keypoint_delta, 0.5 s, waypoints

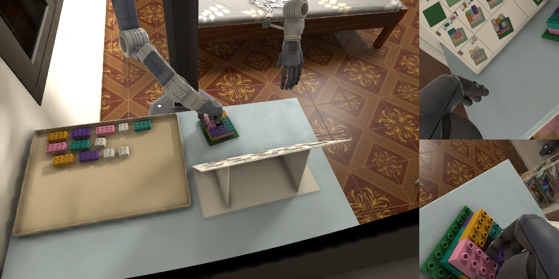R 33 784 587, 7 98 -17, 92 0 40, 14, tips 15 26 124, 15 66 125, 6 45 62, -10 42 56, -22 41 51. L 311 704 768, 0 100 0, -3 0 100, 96, tips 15 12 123, 21 -106 124, 4 -106 125, -12 -107 122, -28 -104 102. Base. Camera 836, 3 84 55, 100 -4 0

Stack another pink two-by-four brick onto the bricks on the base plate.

R500518501512499505486499494t503532487i506467485m500500500r500500500l500500500 L500500500500500501500500501t500500500i500500500m500500500r500500500 B500500500
